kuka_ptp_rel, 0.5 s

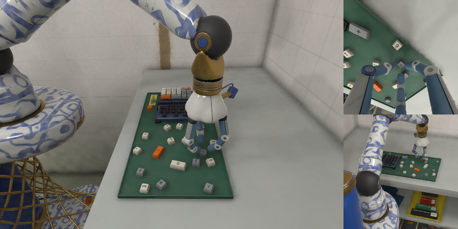R joints -7 52 -34 75 30 61 50, 611 -120 40, 0 -1 -100, 17 -99 1, 24, tips 0 -20 146, 17 10 146, -17 10 146. Torso joints 498. Base. Camera 554 -497 372, -4 84 -54, 100 3 -3

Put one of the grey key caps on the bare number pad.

PTP_REL {A1 -0.82, A2 1.27, A3 -1.36, A4 0.33, A5 1.96, A6 -0.60, A7 -0.60}
GRIP(24.2)
SET_torso({t1 -1.0})
